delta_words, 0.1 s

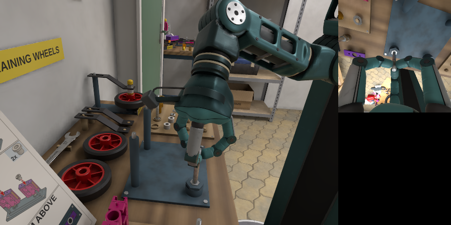R 65 251 331, 0 100 0, 36 0 93, 8, tips 0 -14 136, 10 6 136, -10 6 137. Base. Camera 329, 2 43 90, 100 -4 0

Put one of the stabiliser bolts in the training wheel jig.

R down 1 open 5t500497500i503502500m498501500 B500500500
